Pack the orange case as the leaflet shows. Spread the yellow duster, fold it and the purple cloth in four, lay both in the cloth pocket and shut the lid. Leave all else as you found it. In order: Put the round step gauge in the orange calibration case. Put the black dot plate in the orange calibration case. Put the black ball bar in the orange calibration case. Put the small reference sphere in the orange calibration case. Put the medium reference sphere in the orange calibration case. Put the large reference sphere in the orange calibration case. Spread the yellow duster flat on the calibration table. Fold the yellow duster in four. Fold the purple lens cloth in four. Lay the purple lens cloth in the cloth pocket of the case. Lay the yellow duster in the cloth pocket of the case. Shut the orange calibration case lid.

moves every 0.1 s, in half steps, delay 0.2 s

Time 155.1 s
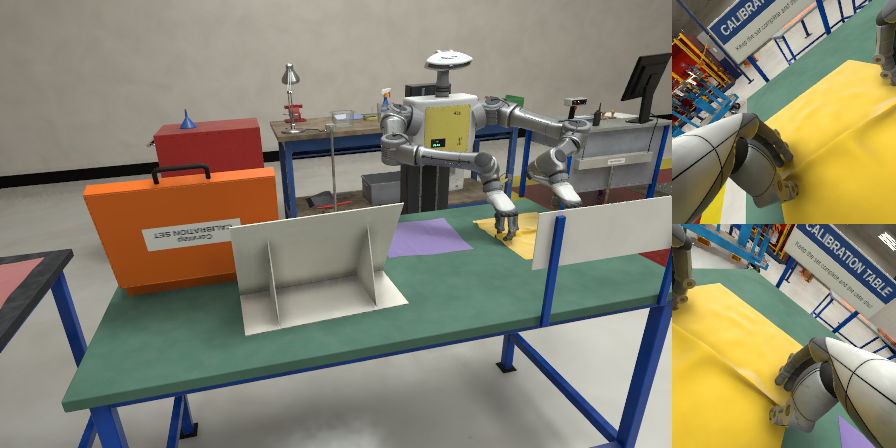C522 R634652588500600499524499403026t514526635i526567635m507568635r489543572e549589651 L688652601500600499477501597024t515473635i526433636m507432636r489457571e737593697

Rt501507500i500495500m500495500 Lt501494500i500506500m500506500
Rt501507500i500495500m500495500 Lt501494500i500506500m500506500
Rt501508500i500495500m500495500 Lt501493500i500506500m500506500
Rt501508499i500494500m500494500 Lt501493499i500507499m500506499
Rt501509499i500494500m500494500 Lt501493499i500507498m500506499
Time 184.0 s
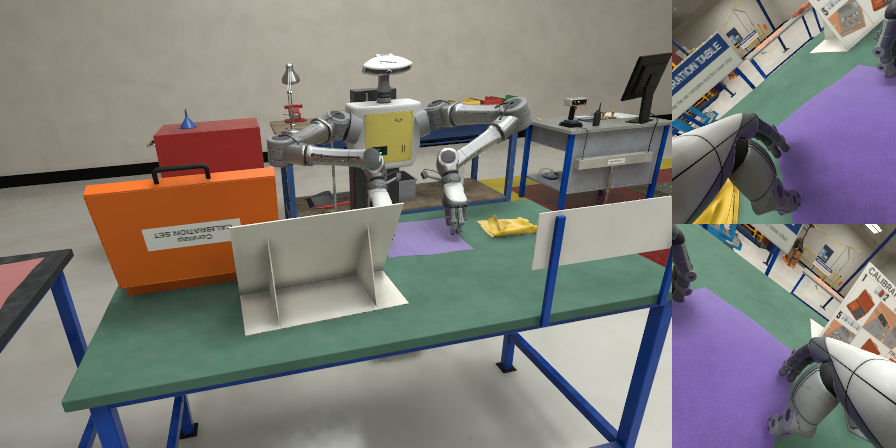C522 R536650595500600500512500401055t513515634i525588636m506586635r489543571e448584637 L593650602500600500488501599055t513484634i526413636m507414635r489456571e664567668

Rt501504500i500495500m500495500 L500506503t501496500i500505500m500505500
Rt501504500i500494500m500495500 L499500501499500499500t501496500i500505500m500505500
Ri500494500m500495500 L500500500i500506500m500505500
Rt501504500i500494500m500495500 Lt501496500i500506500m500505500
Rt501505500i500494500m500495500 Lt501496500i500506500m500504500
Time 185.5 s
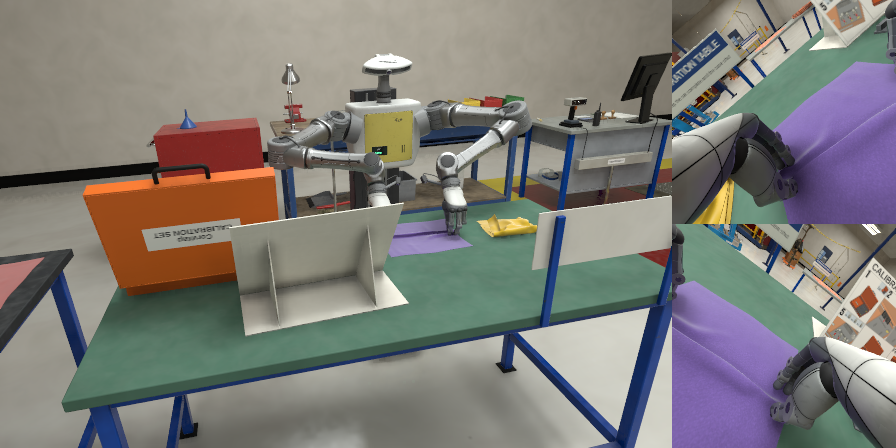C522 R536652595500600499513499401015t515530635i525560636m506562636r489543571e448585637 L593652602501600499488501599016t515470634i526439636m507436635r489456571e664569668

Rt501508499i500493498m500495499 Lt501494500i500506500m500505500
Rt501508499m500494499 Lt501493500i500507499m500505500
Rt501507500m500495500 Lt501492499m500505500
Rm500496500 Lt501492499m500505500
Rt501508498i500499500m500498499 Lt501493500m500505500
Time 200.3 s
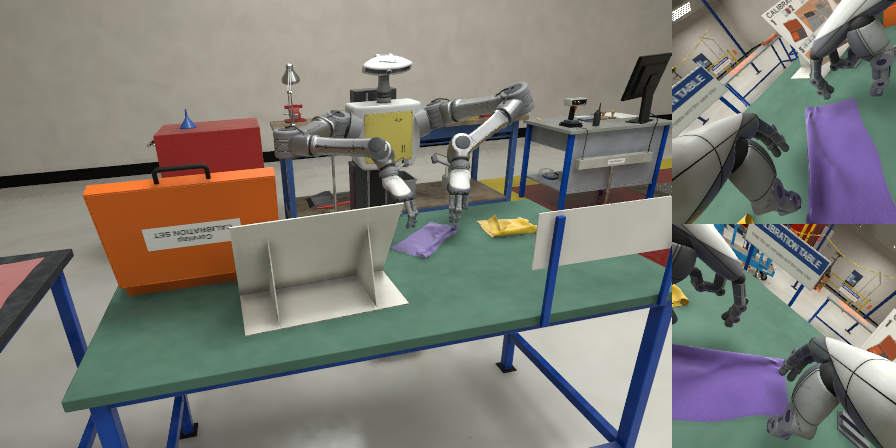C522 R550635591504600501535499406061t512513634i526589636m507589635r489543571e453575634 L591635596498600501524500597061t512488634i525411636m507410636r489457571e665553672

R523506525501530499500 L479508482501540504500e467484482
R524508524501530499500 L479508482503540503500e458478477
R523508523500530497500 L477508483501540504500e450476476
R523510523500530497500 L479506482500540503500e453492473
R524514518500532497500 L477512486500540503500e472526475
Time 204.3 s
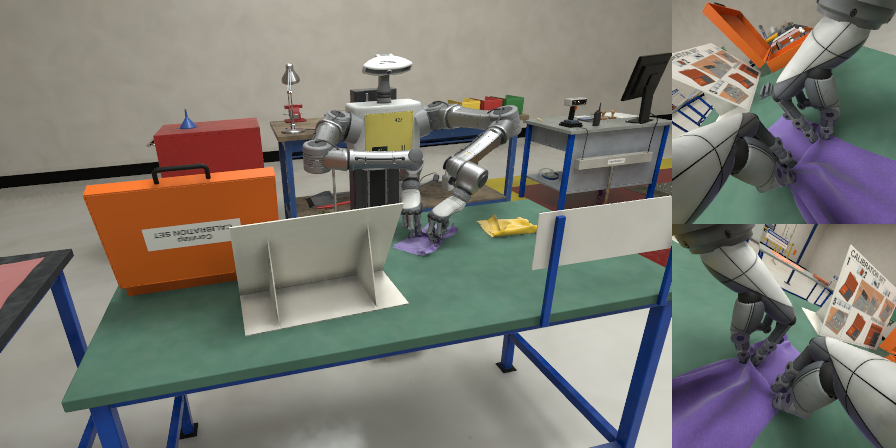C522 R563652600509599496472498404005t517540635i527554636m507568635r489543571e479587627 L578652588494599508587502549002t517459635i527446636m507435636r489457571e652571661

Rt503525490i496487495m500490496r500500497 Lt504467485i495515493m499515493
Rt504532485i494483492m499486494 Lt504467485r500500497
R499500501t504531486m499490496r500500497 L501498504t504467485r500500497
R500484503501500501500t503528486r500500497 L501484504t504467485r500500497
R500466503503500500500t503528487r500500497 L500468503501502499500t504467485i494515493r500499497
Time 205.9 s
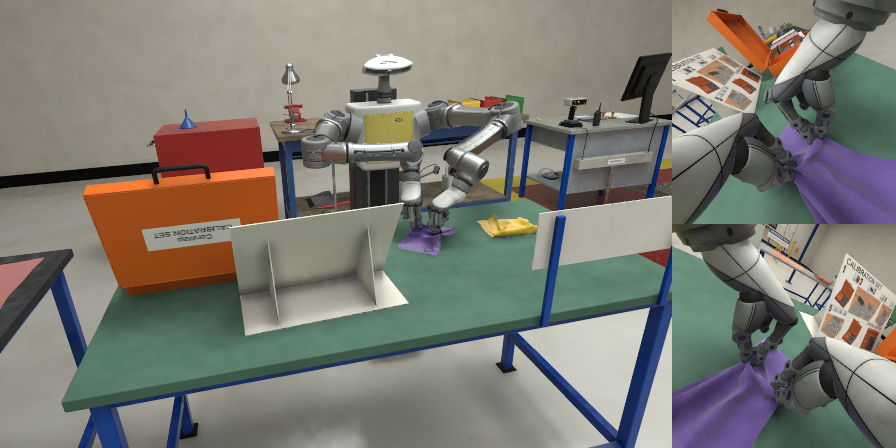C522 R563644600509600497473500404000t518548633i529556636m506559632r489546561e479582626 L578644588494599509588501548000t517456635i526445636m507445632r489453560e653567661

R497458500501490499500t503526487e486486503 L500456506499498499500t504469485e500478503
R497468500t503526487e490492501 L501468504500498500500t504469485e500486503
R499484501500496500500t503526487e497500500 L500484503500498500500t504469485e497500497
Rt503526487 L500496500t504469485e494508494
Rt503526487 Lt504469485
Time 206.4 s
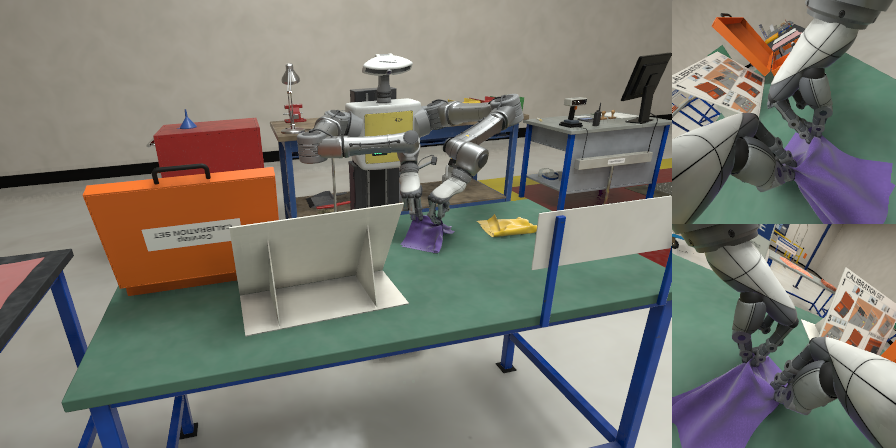C522 R562636599510599498480500402000t518548633i529556636m506559632r489547561e475578627 L578636588495600509587500550000t517456635i526445636m507445632r489453560e653560662

Rt503526487 Lt504469485
R500498503t503526487 Lt504469485
R499494504t503526487 L500494506t504469485
R497480511500494500500t503526487 L499478516500494500500t504469485
R493462518500486500500t503526487 L499460527500486500500t504469485
R489442525500478500500t503526487 L497442540499478501500t504469485
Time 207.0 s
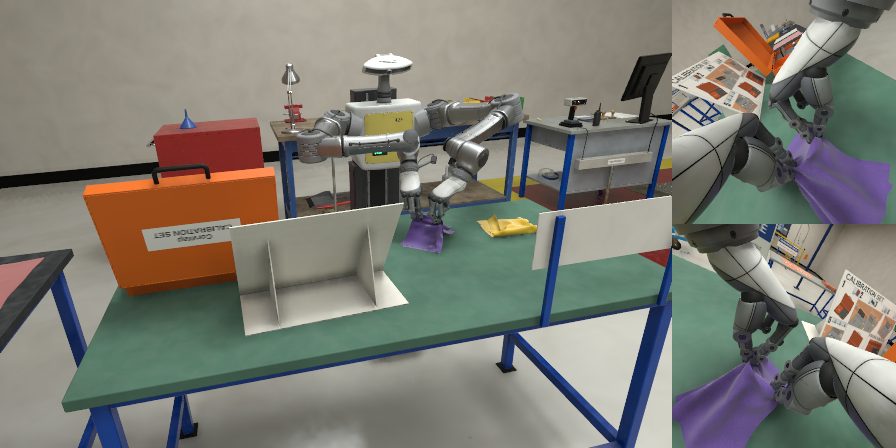C522 R562635600510599498480500402000t518548633i529556636m506559632r489547561e475577627 L578635588496600509586499550000t517456635i526445636m507445632r489453560e654559663

R487432530500472500500t503526487 L496432547499474501500t504469485e509408534
R487432530500468500500t503526487 L496430550500470500500t504469485e499398538
R487436530500466500500t503526487 L496436550500468500500t504469485
R487442527500464500500t503526487 L496444550500464500500t504469485
R489446525500464500500t503526487i491481492 L496448552500464500500t504469485
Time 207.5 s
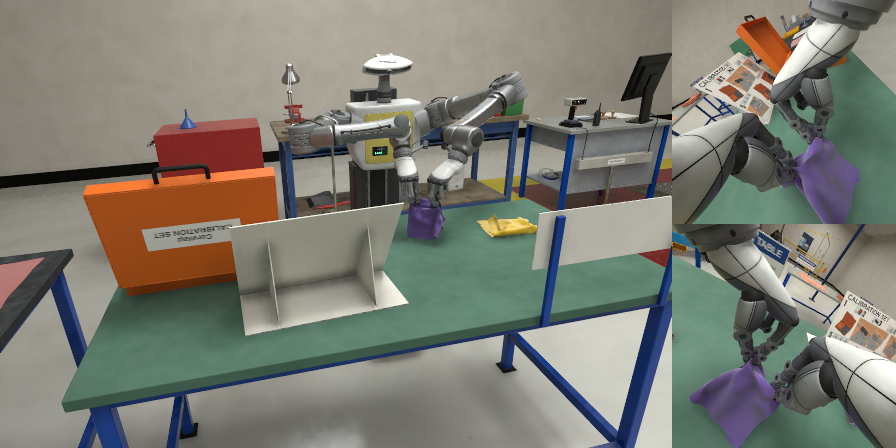C522 R560622605510599500500500400000t518548633i529556636m506559632r489547561e467570629 L577622597494600507576500565000t517456635i526445636m507445632r489453560e656540670

R490450524501464501500t503526487 L496450552501464501500t504469485
R490452524503464500500t503526487 L494452551501462501500t504469485
R494454523501462499500t503527487 L494456548500462500500t504469485
R493458521501462499500t503527487m500495498 L493460547500464500500t504469485
R493460521500464500500t503527487 L492460545501466501500t504469485
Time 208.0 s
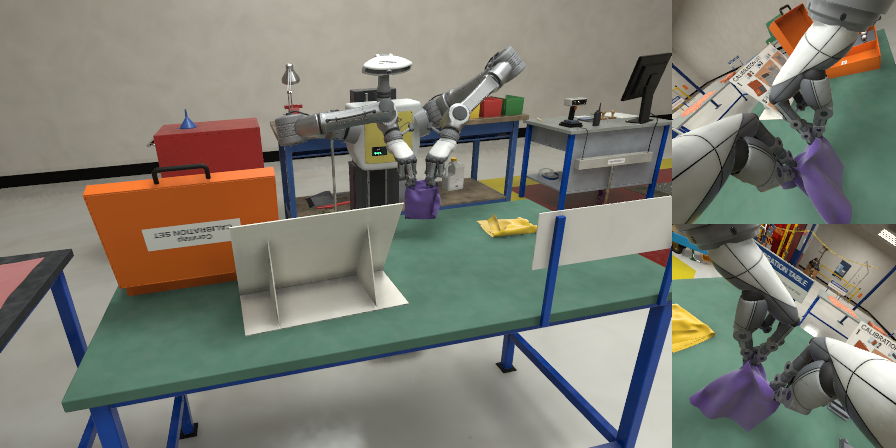C522 R557608612509600503534500406000t518548633i530556636m506558631r489547561e455563634 L576608611491600504548501588000t517456635i526445636m507445632r489453560e657521683

R493464518500468500500t503527487 L493464541501468501500t504469485
R496472516501476499500t503527487m500494498 L494472534501474499500t504469485
R497480511501484499500t503527487 L497482525501484499500t504469485
R500490506t503527487 L499490513501492499500t504469485
R500496503500496500500t503527487m500494497 Lt504469485
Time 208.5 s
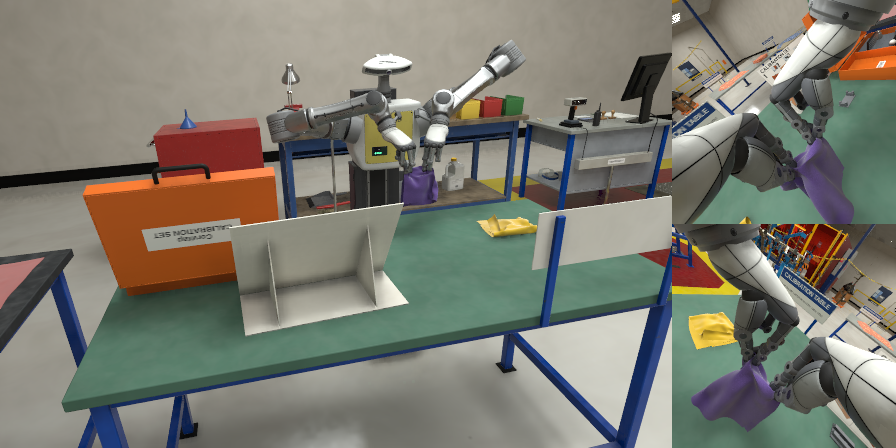C522 R555599617508600506558500419000t518548634i530556636m506559632r489547561e450562637 L574599620490599502523501597000t517456635i526445636m507445632r489453560e657516688

Rt503527487 Lt504469485
Rt503527487 Lt504469485
Rt503527486 Lt504469485
Rt503527486m500493497 Lt504469485
Rt503527486 Lt504469485
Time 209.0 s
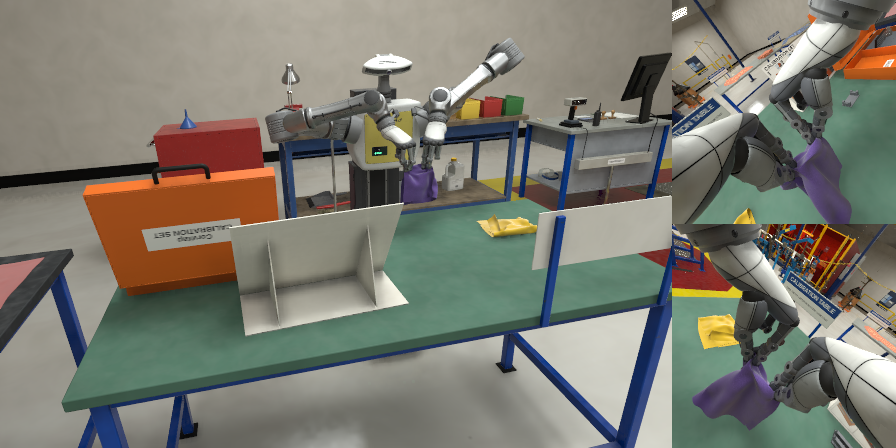C522 R555598617508600506561500420000t518549634i530556636m506559632r489547561e450562637 L574598621490600502521500598000t517456635i526445636m507445632r489453560e657516688

Rt503527487 Lt504469485
Rt503527487 Lt504469485
Rt503527487 Lt504469485
Rt503527486 Lt504469485
Rt503527486 Lt504469485
Rt503527486 Lt504469485
Rt503527487 Lt504469485
Rt503527487 Lt504469485
Rt503527486 Lt504469485
Rt503527486 Lt504469485
Rt503527486 Lt504469485
Rt503527486 Lt504469485
Rt503527487 Lt504469485
Rt503527487 Lt504469485
Rt503527486 Lt504469485
Rt503527486 Lt504469485
Rt503527486 Lt504469485 B500497500
Rt503527486 Lt504469485 B499491500
R499498501t503527486 Lt504469485 B498483500
Rt503527487 Lt504469485 B498474500
Rt503527487 Lt504469485 B497465501
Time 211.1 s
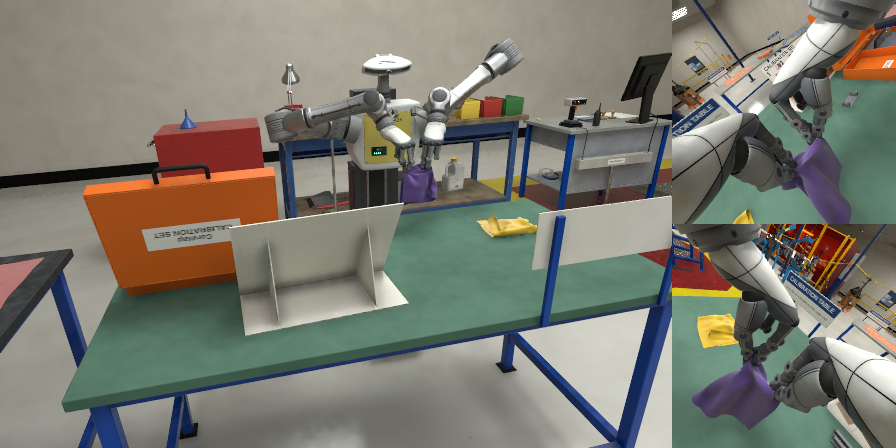C522 R553598616508600506561500420000t518549634i530556636m506559632r489547561e446562637 L571598621490599502521500598000t517456635i526445636m507445632r489453560e653516687

Rt503527486 Lt504469485 B497457501
Rt503527486 L496498501t504469485 B496451501
Rt503527486 Lt504469485 B496445501
Rt503527486 Lt504469485 B495439501
Rt503527486 Lt504469485 B494434501
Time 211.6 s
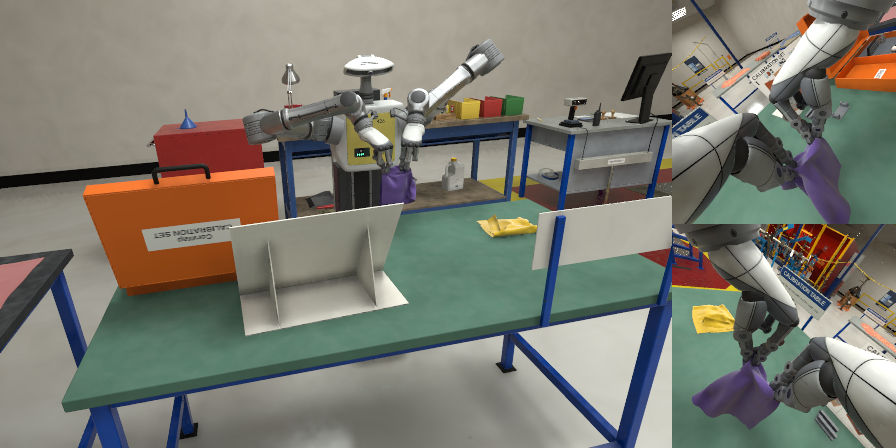C522 R531598613508600506561500421000t518549634i530556636m506559632r489547561e425562633 L549598618490599502521500598000t517456635i526445636m507445632r489453560e631516685

Rt503527486 Lt504469485 B494430501
Rt503527486 Lt504469485 B494427501
Rt503527487 Lt504469485 B494425501
Rt503527486 Lt504469485 B493424501
Rt503527486 Lt504469485 B494425501
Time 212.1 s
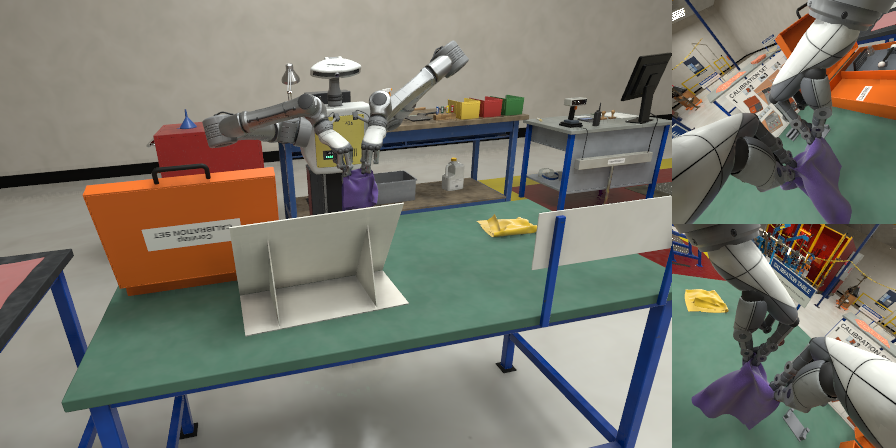C522 R495598608508600506561500421000t518549634i530556636m506559632r489547561e390562628 L514598613490600502520500598000t517456635i526445636m507445632r489453560e596515680

Rt503527486 Lt504469485 B494426501
Rt503527486 Lt504469485 B494428502
Rt503527486 Lt504469485 B494432502
Rt503527487 Lt504469485 B495436501
Rt503527487 Lt504469485 B495441500
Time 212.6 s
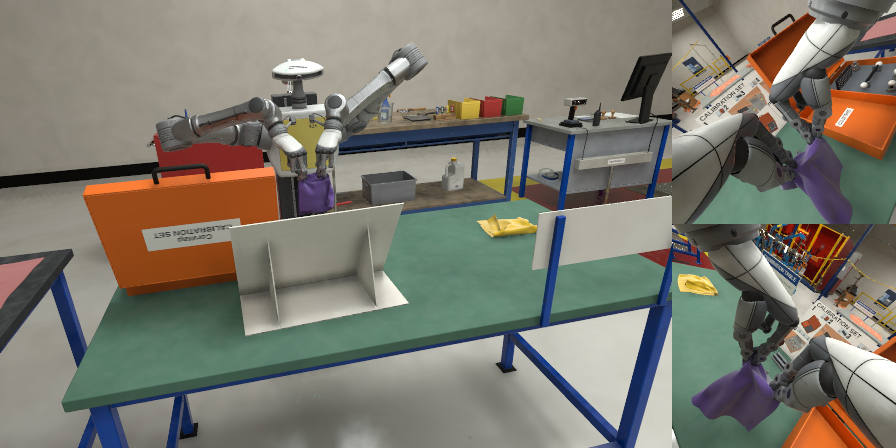C522 R459598603508599506562500421000t518549634i530556636m506559632r489547561e353562622 L477598608491600502520500598000t517456635i526445636m507445632r489453560e560515676

Rt503527486 Lt504469485 B495447501
Rt503527486 Lt504469485 B496454501
Rt503527486 Lt504469485 B497461501
Rt503527486 Lt504469485 B498469500
Rt503527486 Lt504469485 B498477500
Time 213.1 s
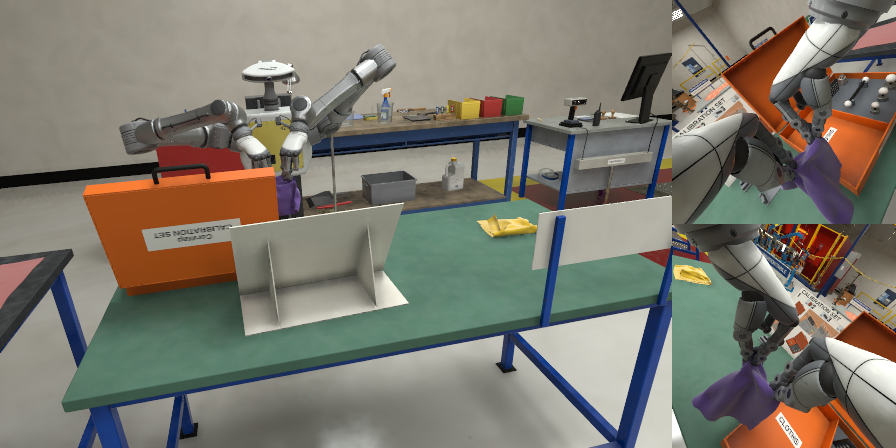C522 R433598600508599506562500421000t518549634i530556636m506559632r489547561e328562618 L452598604491600502519500598000t517456635i526445636m507445632r489453560e534515673

Rt503527486 Lt504469485 B499486500
Rt503527486 Lt504469485
Rt503527486 Lt504469485
Rt503527486 Lt504469485
Rt503527487 Lt504469485
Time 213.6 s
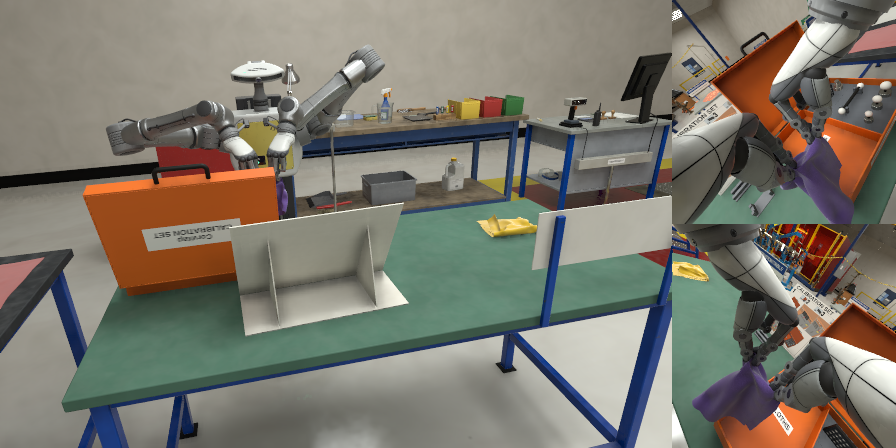C522 R427598599508599506562500421000t518549634i530556636m506559632r489547561e322562617 L446598603490600502519500598000t517456635i526445636m507445632r489453560e528516672

Rt503527487 Lt504469485
Rt503527486 Lt504469485
Rt503527486 Lt504469485
Rt503527486 Lt504469485
Rt503527486 Lt504469485
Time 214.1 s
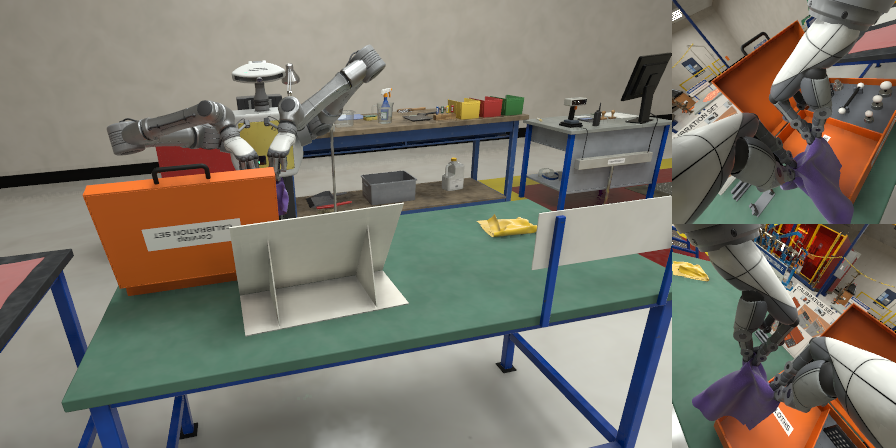C522 R427598599508599506562500421000t518549634i530556636m506559632r489547561e321562617 L446598603490600502519500598000t517456635i526445636m507445632r489453560e528515671

Rt503527486 Lt504469485
Rt503527486 Lt504469485
Rt503527486 Lt504469485
Rt503527486 Lt504469485
Rt503527486 Lt504469485
R499498501t503527486 L499500501t504469485
R482504496507500501500t503527487 L482504496507500501500t504469485
R460510486514500503500t503527486 L460510486514500503500t504469485
R432518475523502506500t503527486 L433516473521502504500t504469485
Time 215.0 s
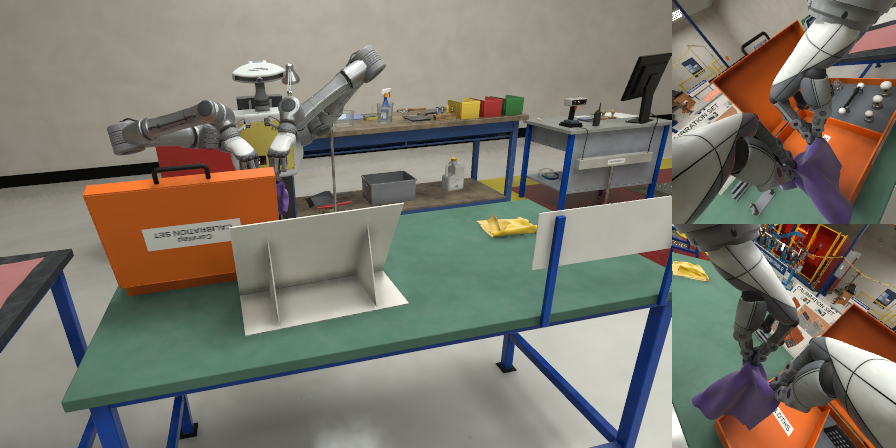C522 R427598599508599506562500421000t518549634i530556636m506559632r489547561e320562618 L445599603490599502519500598000t517456635i526445636m507445632r489453560e526515670

R415524466528502506500t503527486 L416524465527502507500t504469485
R408530465533502507500t503527487 L411530465533502507500t504469485
R415538469534500508500t503527487 L418538469533500507500t504469485
R443550483535500510500t503527487 L442548482534500508500t504469485i494518492
R472562494534500508500t503527486 L472562494534500508500t504469485e470570445
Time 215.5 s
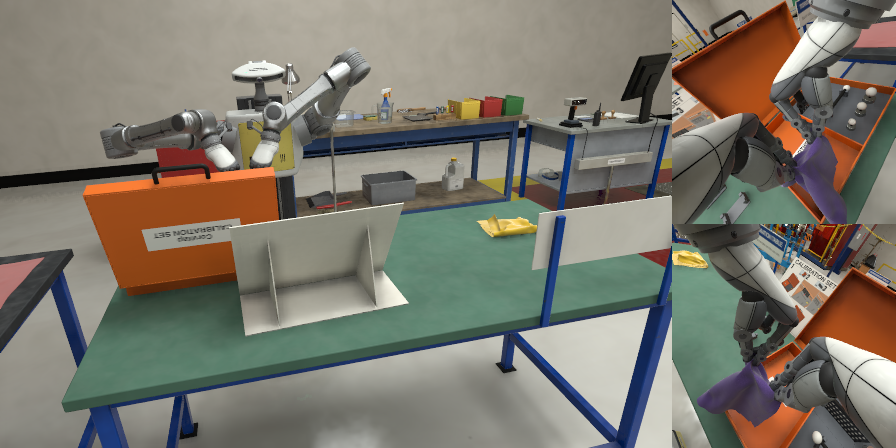C522 R408605592503596529560521423000t518549634i530556636m506559632r489547561e310568624 L427605596486596525521478595000t517456635i526445636m507445632r489453560e507520655

R496572496528500508500t503527486 L496572496527500507500t504469485e486572455
R503574489520500506500t503527486 L504574490518500504500t504469485e489570460
R507570473t503527487 L508570475t504469485e490566468
R510560456497500500500t503527487 L510562456497500500500t504469485e486556472
R514554443490500499500t503527487 L515554442490500499500t504469485e484550476
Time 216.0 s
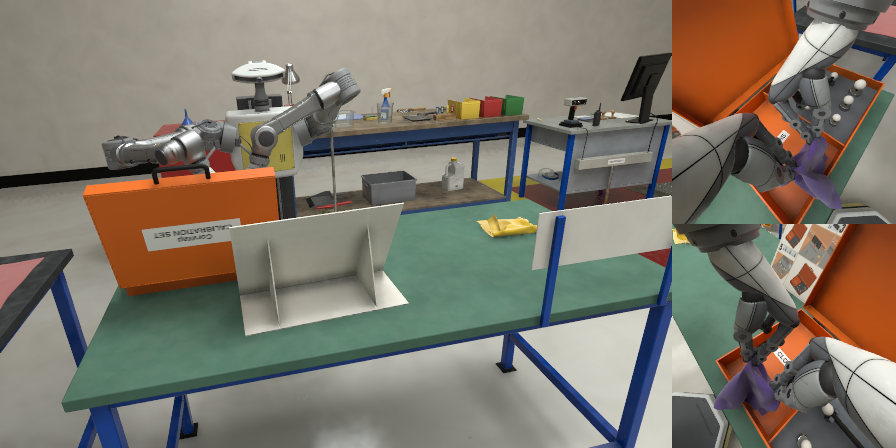C522 R402621589498586551558543431000t518549634i530556636m506559632r489547561e313578621 L421621593480586547523457587000t517456635i526445636m507445632r489453560e503537644

R517548435483500497500t503527486 L518548433486500497500t504469485
R517548432479500496500t503527486 L520546432479498496500t504469485
R515546433475500494500t503527486 L518548433475498494500t504469485
R515544439472500494500t503527486 L517544438469500494500t504469485
R514540443467502493500t503527486 L515542442467500493500t504469485e477522489
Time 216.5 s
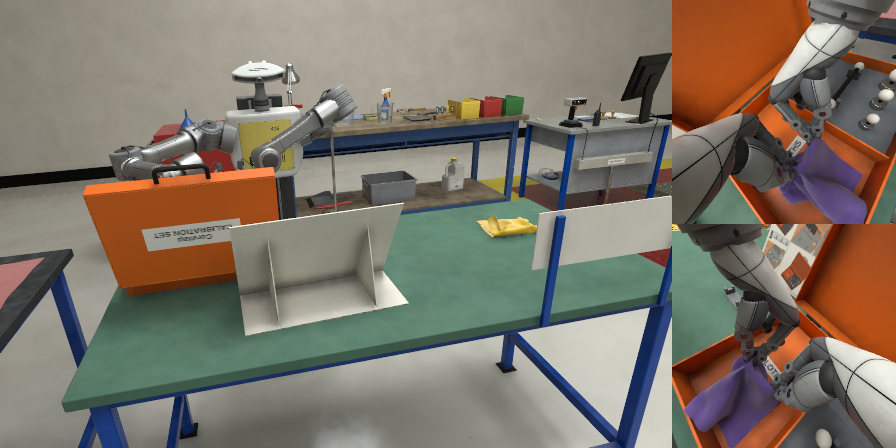C522 R406636573500590543560535427000t518549634i530556636m506559632r489547561e319586618 L425635577482591538522466591000t517456635i526445636m507445632r489453560e499547639

R513536450467502493500t503527486 L514536452469500494500t504469485e479518490
R510530459469500494500t503527486 L511532460470500496500t504469485e483518492
R508524466473500496500t503527486 L510526467473500496500t504469485e496526493
R508518475476500496500t503527486 L508522475476500496500t504469485
R506514480479500496500t503527486 L508516480480498497500t504469485
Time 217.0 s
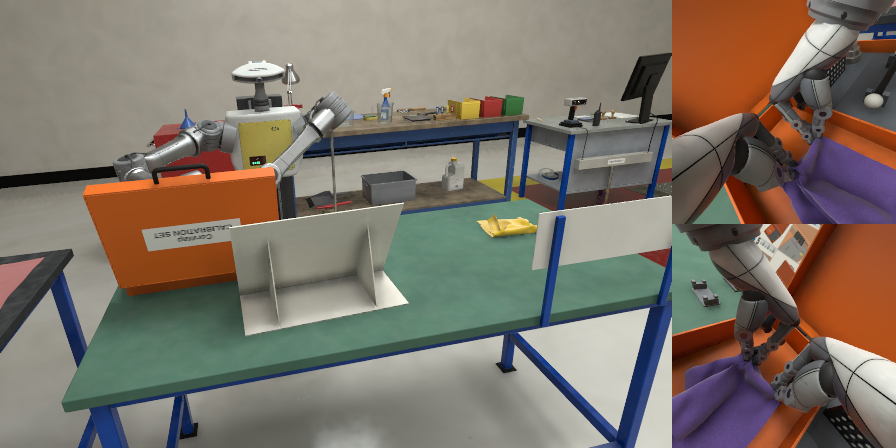C522 R409645560504597522561515422000t518549634i530556636m506559632r489547561e320590618 L428645564487598518521485597000t517456635i526445636m507445632r489453560e495550637

R506512483482500496500t503527486 L507514484483498497500t504469485
Rt503527486 Lt504469485
Rt503527486 L503502497494500500500t504469485
R501498501t503527486 Lt504469485
Rt503527486 Lt504469485
